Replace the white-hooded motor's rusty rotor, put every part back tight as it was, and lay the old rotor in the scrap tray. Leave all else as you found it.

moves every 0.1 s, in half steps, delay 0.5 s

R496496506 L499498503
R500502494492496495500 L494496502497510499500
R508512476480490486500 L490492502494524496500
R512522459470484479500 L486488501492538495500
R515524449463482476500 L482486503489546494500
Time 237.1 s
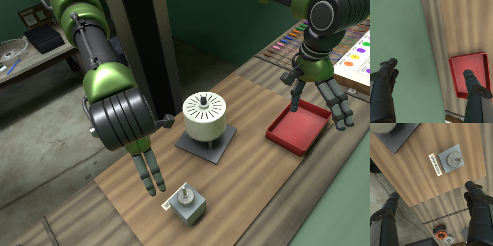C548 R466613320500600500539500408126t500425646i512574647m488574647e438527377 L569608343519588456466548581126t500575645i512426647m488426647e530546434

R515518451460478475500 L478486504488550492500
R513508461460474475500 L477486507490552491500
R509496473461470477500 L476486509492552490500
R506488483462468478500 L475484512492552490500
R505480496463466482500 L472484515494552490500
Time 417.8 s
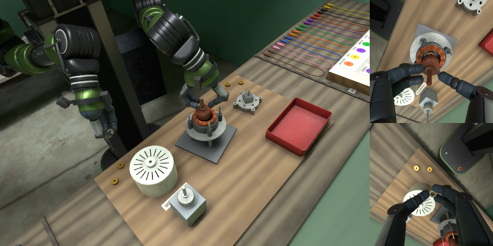C548 R435615347500600500495500600006t500488645i512510646m488512646e358580400 L502620367500600500596500472025t500521629i512479630m488479630e460581453

Lt500496501i500503501m500504501
Li500504501
Lt500495500i500504501m500505500
Lt500501500i500505501m500506500
Li500500501m500506499
Lt500498499i500501500m500501499
Lt500494497i500500499m500500499
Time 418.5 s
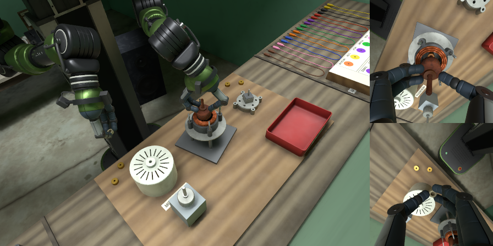C548 R435615347500600500495500600006t500488645i512510646m488512646e358580400 L502623367500600500596500472024t500521629i512480630m488480630e460581454

Li500501499m500500499
Lt500495498i500502499m500502499
L498492501i500503499
L498484501
L498476501
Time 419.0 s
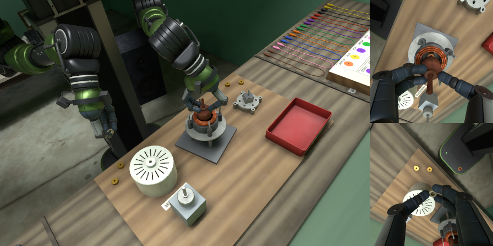C548 R435615347500600500495500600006t500488645i512510646m488512646e358580400 L502623367500600500596499472018t500520630i512484630m488486631e460581454

L499470498t500496498m500502499
L497468499t500497499
L497466499
L497466499m500502499
L499466498
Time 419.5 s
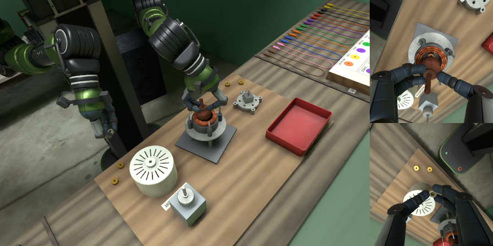C548 R435615347500600500495500600006t500488645i512510646m488512646e358580400 L502622367500600500596500472017t500518629i512483630m488485631e460581454

L497466499i500503499
L499468498
L498476501
hold
hold
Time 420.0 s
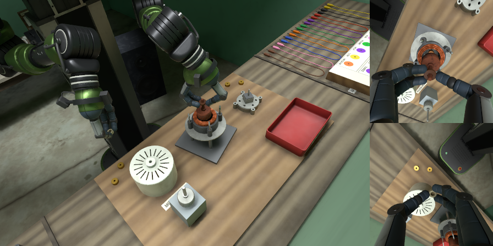C548 R435615347500600500495500600006t500488645i512510646m488512646e358580400 L501616367500600500596499472013t500515629i512484630m488486630e460581452

hold
hold
L494492479500504500500
L486490452501508502500
L478498421501514502500
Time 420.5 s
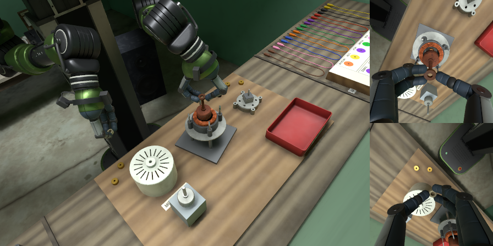C548 R435615347500600500495500600006t500488645i512510646m488512646e358580400 L501611366500600500596499472013t500515629i512484630m488486630e461581451

L472510399501518502500
L468522386501520502500
L466528380501520502500
L466530378500520500500
L466530380498520501500
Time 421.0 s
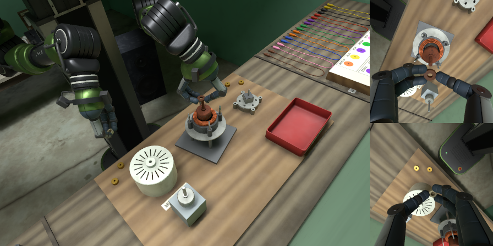C548 R435615347500600500495500600006t500488645i512510646m488512646e358580400 L500610362500600500595500469013t500515629i512484630m488486630e461580448

L466530380498522501500
L466530380499522503500
L466530380499522503500
L468530384499520503500
L472532399498516501500
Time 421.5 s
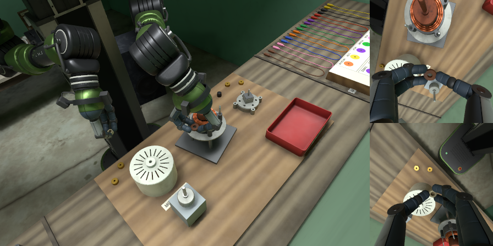C548 R435615347500600500495500600006t500488645i512510646m488512646e358580400 L495615339499600502590501457013t500515629i512484630m488486630e463575432

L477532423498514501500
L486524454
hold
hold
hold
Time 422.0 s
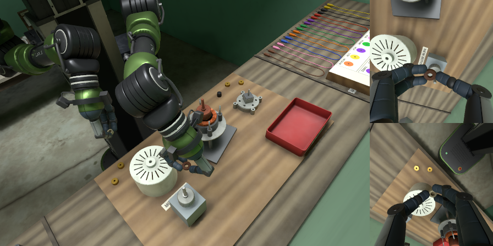C548 R435615347500600500495500600006t500488645i512510646m488512646e358580400 L488622316498600502583503445013t500515629i512484630m488486630e463563412

L499498503
hold
hold
L501500502
L501504504
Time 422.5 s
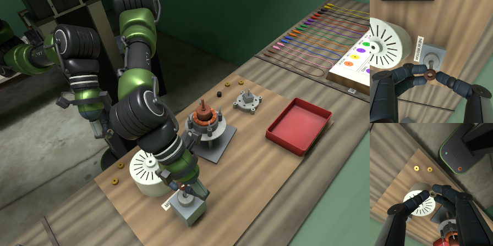C548 R435615347500600500495500600006t500488645i512510646m488512646e358580400 L486625307498600502580503441013t500515629i512484630m488486630e463554402

L503508503
L501512504
L501514504
L500516504
L500520504
L500526504
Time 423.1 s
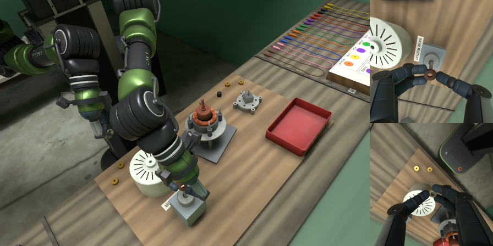C548 R435615347500600500495500600006t500488645i512510646m488512646e358580400 L486626307498600502580503441013t500515629i512484630m488486630e463554402

L501532502
L501534502
L501532502
L500526504
L500516504
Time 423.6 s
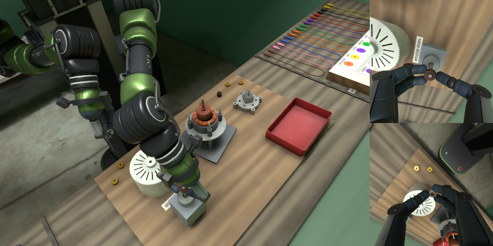C548 R435615347500600500495500600006t500488645i512510646m488512646e358580400 L486629307498600502580503441013t500515629i512484630m488486630e463554401

hold
hold
hold
hold
hold
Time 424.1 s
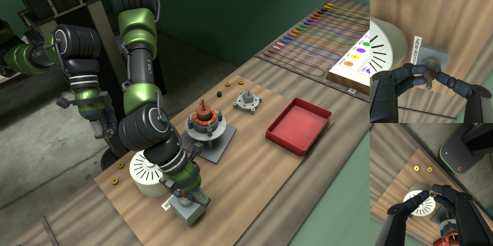C548 R435615347500600500495500600006t500488645i512510646m488512646e358580400 L486636307498600502580503441013t500515629i512484630m488486630e464551398

hold
hold
L501498504
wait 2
Lt500499500i500501500m500501500
Lt500501500i500501500m500501500
Lt500502500i500498500m500498500
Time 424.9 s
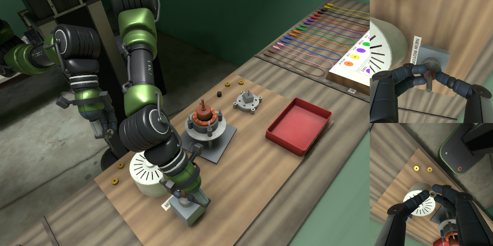C548 R435615347500600500495500600006t500488645i512510646m488512646e358580400 L486636307498600502580503441013t500515629i512484630m488486630e464550398

Lt500503500i500497500m500497500
Lt500503500i500496500m500496500
L500494504
L500468504i500499500m500497500
L500438506498500501500t500501500
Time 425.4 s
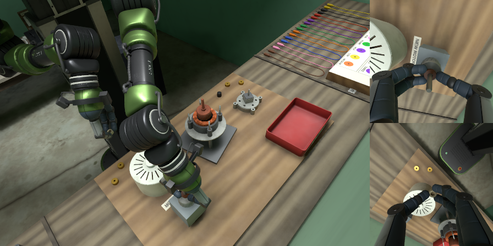C548 R435615347500600500495500600006t500488645i512510646m488512646e358580400 L487636307498600502580503441014t500516629i512484630m488486630e464550398

L506414521495500504500t500501500
L513406544490498506500
L521414576482498514500
R503498503 L530430604472496517500
R519500488 L535444624467496521500
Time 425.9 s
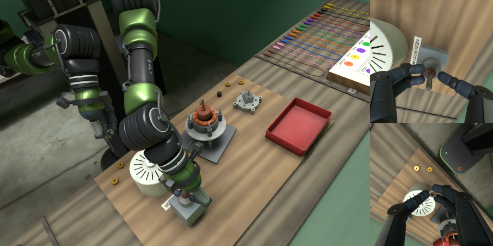C548 R435615347500600500495500600006t500488645i512510646m488512646e358580400 L487634307498600502580502441022t500520629i512480630m488481630e464551399

R542502469500502500500 L539450633466496522500
R566504449 L538454636466496524500
R583506433 L540456635464496525500
R595506424502500499500 L539458633464496525500
R599506419 L536458632464496523500
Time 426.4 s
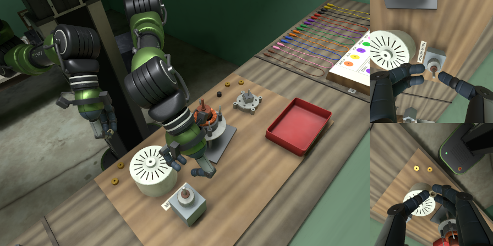C548 R435615347500600500495500600006t500488645i512510646m488512646e358580400 L490619318491599490581501442023t500521629i512480630m488480630e464566416

R601506418 L536462630464496523500
R601506418500500500500 L534468626466496522500
R601504418 L533490624467496521500
R601504418500500500500 L533514618467496521500
R601504418502500499500 L527536603472496517500
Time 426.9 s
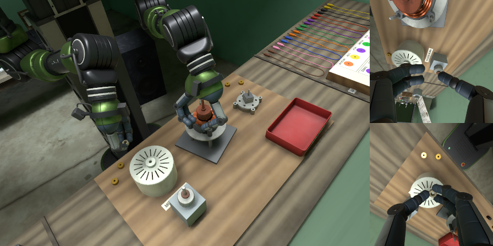C548 R450616336500600501496499600006t500488645i512510646m488512646e373582393 L497610343477592467583500444023t500521629i512480630m488480630e464579446

R599506419 L520548580477496513500
R588508427 L513540551484496508500
R571512440 L506526528
R545510461
R524506478
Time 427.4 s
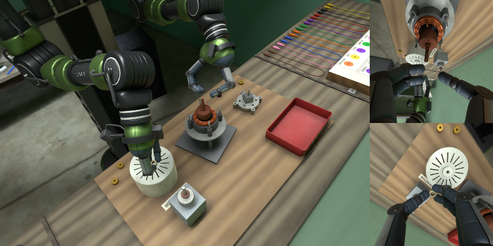C548 R470618320500600502496498600006t500488645i512510646m488512646e395580381 L504607367466577447584500446023t500521629i512480630m488480630e455582469

R508502493
hold
hold
hold
hold
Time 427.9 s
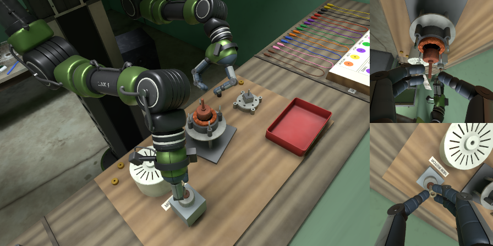C548 R485620308499600503496497600006t500488645i512510646m488512646e411573370 L506613375463570439585500448023t500521629i512480630m488480630e447582476

hold
hold
L496500500
hold
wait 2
Li500499500
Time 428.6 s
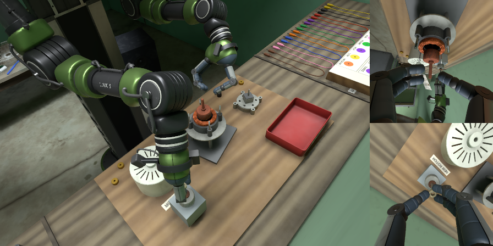C548 R486620307500600502496498600006t500488645i512510646m488512646e412572369 L506613375463570439585500448023t500521629i512480630m488480630e447582476

Lt500505505i500495504m500495504
Lt500520515i500481514m500481514
Lt500540517i500462517m500461517
Lt500545511i500457512m500457512
Li500464503m500464503
Lt500520499i500479499m500479499
hold
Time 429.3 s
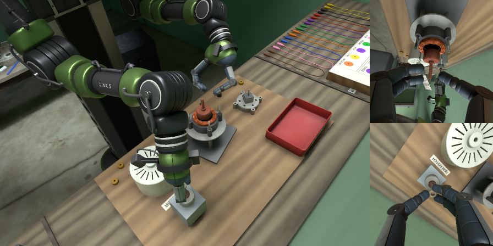C548 R486620307500600502496498600006t500488645i512510646m488512646e412572369 L506613375463570439585500448028t500523632i512478633m488478633e447582476

Li500497499m500497499
Lt500498500i500502500m500503500
R498502501 Lt500489500i500511500m500511500
R498508501 Lt500488500i500511500m500511500
R498514501 Lt500490499i500510499m500511499
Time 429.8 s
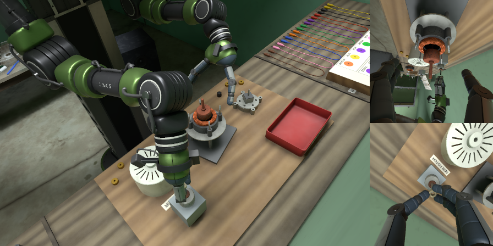C548 R486620307500600502496498600006t500488645i512510646m488512646e412572369 L506613375463570439585500448126t500573646i512427647m488427647e447582476

R499516503 Lt500490499i500510499m500510499
R499516503 Lt500490500i500511500m500511500
R499518503 Lt500489500i500512500m500512500
R498524501 Lt500488500i500512500m500512500
R498530501 Lt500489500i500512500m500512500
R498532501 Lt500489500i500512500m500512500
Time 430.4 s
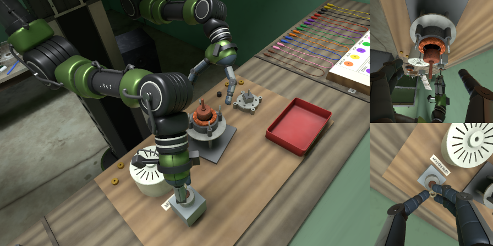C548 R486622307500600502496498600006t500488645i512510646m488512646e412572369 L506613375463570439585500448108t500564646i512438647m488438647e447582476

R498530501 Lt500498500i500501500m500501500
R498522501 Lt500496500i500503500m500503500
Lt500495500i500504500m500504500
L496510495t500495500
L492524490503500501500t500499500i500501500m500501500
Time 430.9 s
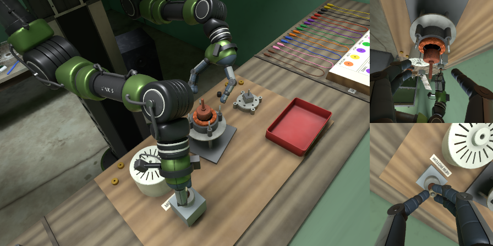C548 R486626307500600502496497600006t500488645i512510646m488512646e412572369 L506613375463570439585500448076t500547646i512455647m488455647e447582476

L488536485t500496500i500503500m500503500
Rt500505498i500498499m500497499 L487540484t500498500i500501500m500501500
L487536484t500497500i500503500m500503500
L487532484t500500499i500501500m500501500
L487526484
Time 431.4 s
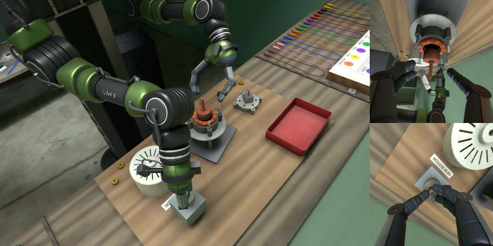C548 R486630307500600502496498600006t500488645i512510646m488512646e412572369 L506614375463570439585500448060t500539646i512462647m488462647e447582476

L488524485m500499500
L491516488
L493510494
Lt500500501
hold
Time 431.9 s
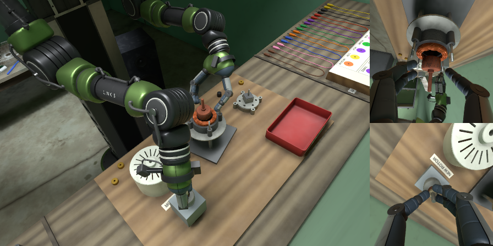C548 R486630307500600502496498600006t500488645i512511646m488512646e412572369 L504621372463571440585501448055t500537646i512464647m488465647e448582475

hold
hold
hold
Lt500497500i500503500m500503500
Lt500489500i500511500m500511500
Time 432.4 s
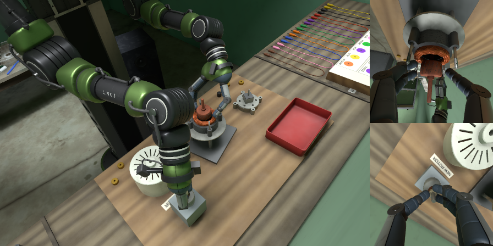C548 R486630307500600502496498600006t500488645i512511646m488512646e412572369 L502624369463571440585501448056t500537646i512464647m488464647e449582475

Lt500488500i500512500m500512500
Lt500488500i500511500m500512500
Lt500493498i500505499m500505499
Lt500485495i500512497m500511497
Lt500476489i500519493m500518493
Lt500474489i500521493m500520493
Lt500474489i500523492m500522492
L498492501
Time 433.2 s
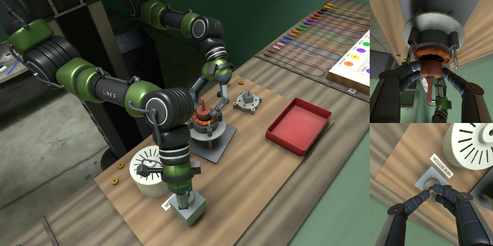C548 R486630307500600502496498600006t500488645i512511646m488512646e412572369 L502624370463571440585501448037t500528646i512473647m488473647e449582475

L498486501t500475490
L500480500
L500474500
L500470500
L498468501
L498456501
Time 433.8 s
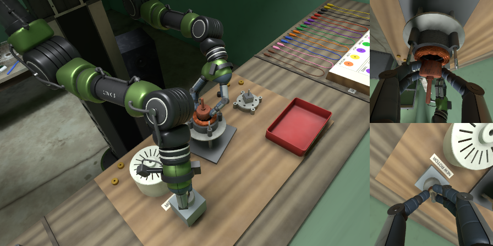C548 R486630307500600502496498600006t500488645i512511646m488512646e412572369 L502624370463571440585501448034t500525645i512474647m488474647e449582475

L498442501
L499430503
L499418503
L499414503
L499418503
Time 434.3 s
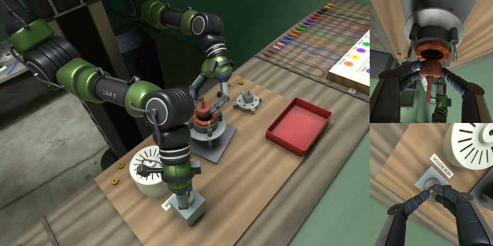C548 R486630307500600503496497600006t500488645i512511646m488512646e412572369 L502621369463571440585501448034t500525645i512474647m488474647e449582475

L498438501
L498462501
hold
hold
hold
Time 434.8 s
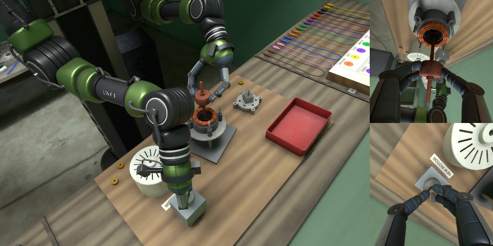C548 R486630307500600503496497600006t500488645i512511646m488512646e412572369 L502608369463571440585500448034t500525645i512474647m488474646e450582474

Ri500497499m500495498
Rt500503499m500496499 L501496502
Rt500501500i500499500m500498500 L522498500507500495500
Rt500499500i500501500m500501500 L549502500519500488500
Rt500498500i500502500m500502500 L577508498529502480500
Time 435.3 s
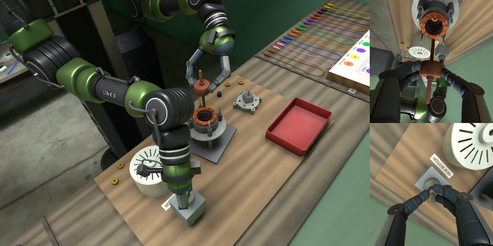C548 R486630307500600503496497600006t500488645i512511646m488512646e412572369 L502600369463571440585501448034t500525645i512474647m488474646e451582473

Rt500497500i500504500m500504500 L594516498536502477500
Rt500496500i500504500m500504500 L603526499539500474500
Rt500497500i500504500 L606538497541500473500
Rt500499500i500502500 L607546499541500473500
Rt500499500i500502500m500501500 L607550499541500473500
Rt500499500m500501500 L606552497540500471500
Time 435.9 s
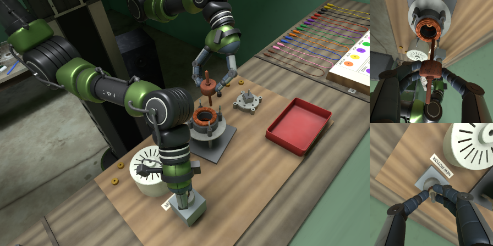C548 R486630307500600502496498600008t500487645i512512646m488513647e412572369 L508601369466577446585501447034t500525645i512474647m488474646e455582469

Rt500498500 L606552497540500471500
Ri500501500 L606554497542500471500
L606554497543500473500
R501492502503500503500 L606554497543500473500
R503486503506500504500 L606554495540500471500
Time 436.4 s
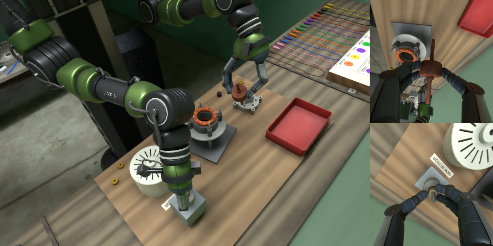C548 R486630307500600502496498600016t500483645i512516647m488517647e412572369 L530609369480593469585501447034t500525645i512474647m488474646e468581455

R507480502509500507500 L606556497540500471500
R507478502509500507500 L606556495540500471500t500476491i500524491m500523492
R506480500507500506500 L595550497537500475500
L582542496532502477500
R501492502503500501500 L555528498521502483500
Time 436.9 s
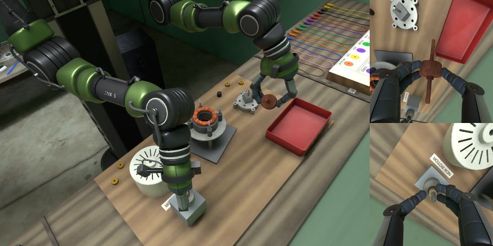C548 R486630307500600503496497600019t500482645i512517647m488517647e412572369 L552621369497600498585501447034t500525645i512474647m488474646e479576443

hold
hold
R496498501
hold
hold
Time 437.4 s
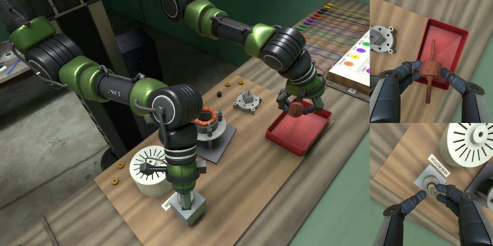C548 R488627307495600508496492600019t500482645i512517647m488517647e416570367 L573632369514596524585501448034t500525645i512474647m488474646e491566429

R498502501 L503516501
R498504501 L505534502
L506550504t500477492i500523492m500521493
L503554503
L501550502500500500500
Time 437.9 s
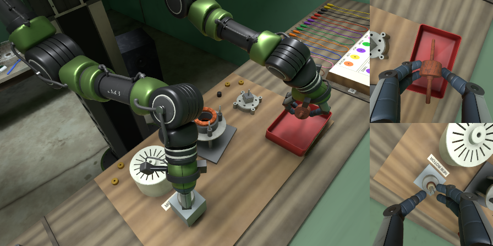C548 R488627307495600508496492600019t500482645i512517647m488517647e416569367 L576634369518594529585500447034t500525645i512474647m488474646e494563426

R496500501 L496546501t500478492i500522492
L496536501m500520493
L494526502
Lt500478493i500521493
hold
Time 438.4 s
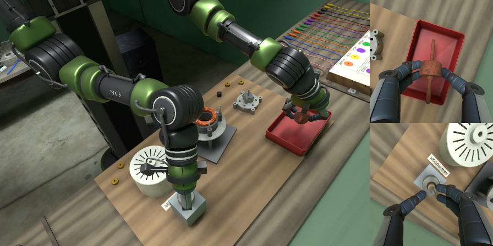C548 R488627307495600508496492600019t500482645i512517647m488517647e416569366 L578641369518594529585500447034t500526645i512474647m488474646e497560423

hold
L497496503
hold
hold
hold
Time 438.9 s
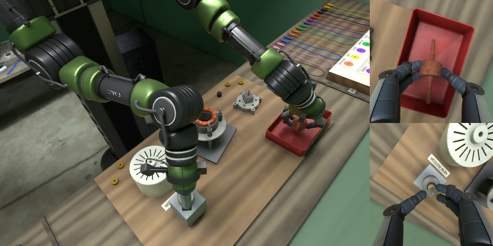C548 R488628307495600508496492600019t500482645i512517647m488517647e416569367 L578649369518594529585500447034t500526645i512474646m488474646e501554418

Rt500503501i500496500m500496500
Rt500504501i500495500m500495500
Ri500495500m500495500
Rt500505500i500495500m500495500
Rt500506500i500495500m500495500
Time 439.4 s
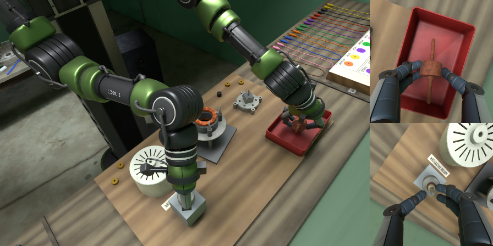C548 R488628307495600508496492600019t500482645i512517647m488517647e416569367 L578649369518594529585500447035t500526645i512474646m488474646e502553418

Rt500506500i500495500m500495500
Rt500506500i500494500m500494500
Ri500499500m500497500
Rt500508495i500493496m500494497
Rt500516491i500486493m500489494
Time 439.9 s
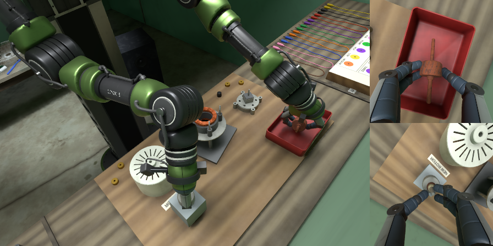C548 R488628307495600508496492600008t500487646i512512647m488512647e416569367 L578649369518594529585500447035t500526645i512474646m488474646e502553418

Rt500521487i500480490m500485492
R499488503t500518489
R499478503t500518490i500479490
R498460501
R498446501t500517491
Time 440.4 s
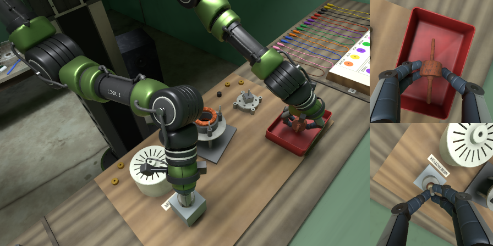C548 R488628307495600508496491600000t500493645i512510647m488505646e416569367 L578649369518594529585500447035t500526645i512474646m488474646e502553418

R498432501
R498428501
R498430501
R498436501
R496454501
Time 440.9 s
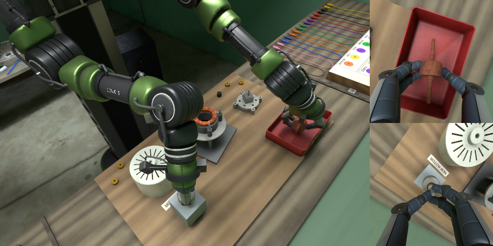C548 R488625307495600508496491600000t500495644i512510647m488500644e416569367 L578649369518594529585500447035t500526645i512474646m488474646e502553418

hold
R496486501
hold
Ri500478489
hold
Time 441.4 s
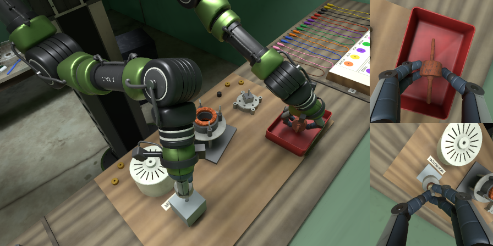C548 R488612307496600508496492600000t500495644i512509647m488500644e417569366 L578649369518594529585500447035t500526645i512474646m488474646e502553418

R500496506501498502500 Lt500483495i500516495m500515496
R505488530501494502500 Lt500494499i500506499m500505499
R514478559501490502500 L495496504500498500500t500501500i500499500m500499500
R521468588501486502500 Lt500502500i500498500m500498500
R525462608503484501500 L497494503500500500500t500503500i500497500m500497500
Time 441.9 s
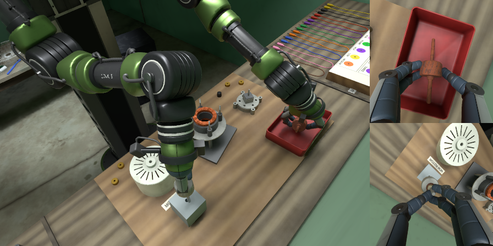C548 R488610307495600508496492600000t500495644i512509647m488500644e417569366 L578649369518594529585500447035t500526645i512474646m488474646e502553418

R527460620503482503500 Lt500504500i500495500m500496500
R530458626503480503500 L495492504t500507500i500493500m500493500
R530458626503480503500 L495474504i500494500
R530458626503480503500 L495454504
R530456626505480502500 L495438504t500502500
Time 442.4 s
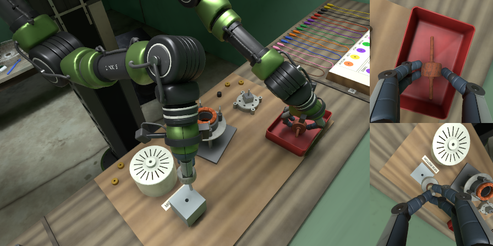C548 R490607316494599508491491599000t500495644i512509647m488500644e417569369 L578649369518594529585500448038t500528645i512473647m488473647e502552417

R530456626505480502500 L493430505
R530456626504480500500t500516492i500477488 L488432513498494501500m500499500
R528458622503480501500 L477440524494488500500
R525462608503482501500 L460458541488476502500
R521468588503486501500 L445474558484466504500
